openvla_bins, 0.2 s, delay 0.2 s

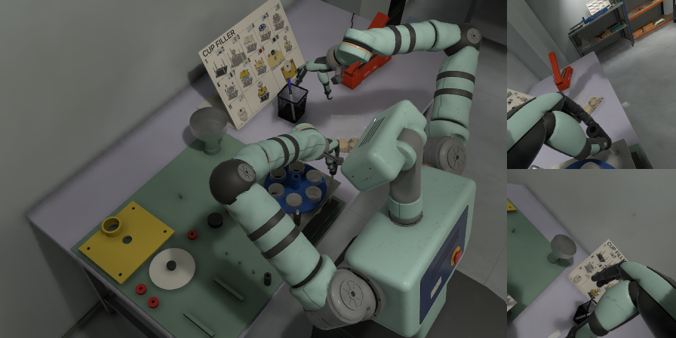R 162 -216 1329, 1 63 78, -78 -47 40, 81, tips 13 -10 103, 18 89 104, 3 90 105. L 218 -11 1340, 25 68 69, -40 72 -57, 6, tips 13 -27 104, 14 -54 105, 6 -38 53. Base. Camera 1993, -1 -63 -78

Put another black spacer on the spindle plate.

128 128 128 128 128 128 255 128 128 128 128 128 128 128 128 128 128 130 131 128 128 128 0 128 128 128 128 128 128 128 128 128 128 128 128
